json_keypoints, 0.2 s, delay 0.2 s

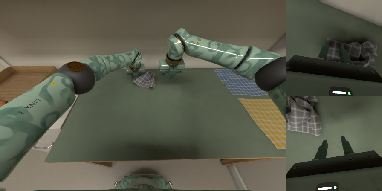R 611 -131 900, 17 1 -98, 2 -100 -1, 42. L 742 53 817, 44 4 -90, 11 -99 1, 31. Base. Head 0 50. Camera 193 0 1253, 64 0 -77, 0 -100 0
{"right": {"points": [589.8, -132.9, 1017.6, 610.1, -100.4, 899.8, 611.4, -162.1, 899.2]}, "left": {"points": [689.1, 48.5, 924.9, 744.6, 27.6, 817.5, 739.1, 78.4, 816.9]}, "base": [0.0, 0.0, 0.000], "head": [0.000, 0.874]}

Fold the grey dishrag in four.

{"right": {"points": [590.5, -133.0, 1017.4, 610.8, -100.5, 899.6, 612.1, -162.2, 898.9]}, "left": {"points": [689.9, 48.7, 921.4, 745.1, 31.0, 814.0, 740.4, 76.2, 813.7]}, "base": [0.0, 0.1, 0.000]}
